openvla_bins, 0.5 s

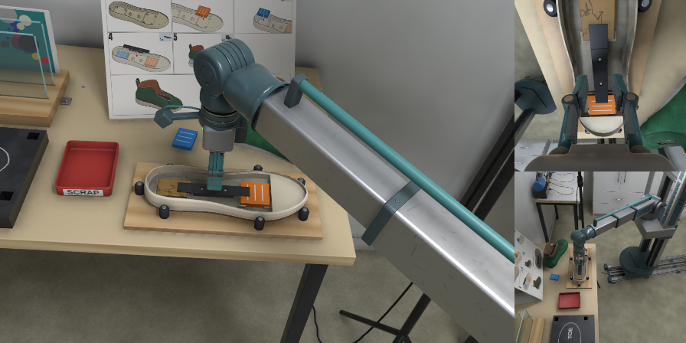R -77 4 896, -12 71 70, -2 -70 71, 34. Camera 1509, 12 -71 -69

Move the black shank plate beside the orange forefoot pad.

126 137 137 128 128 128 90
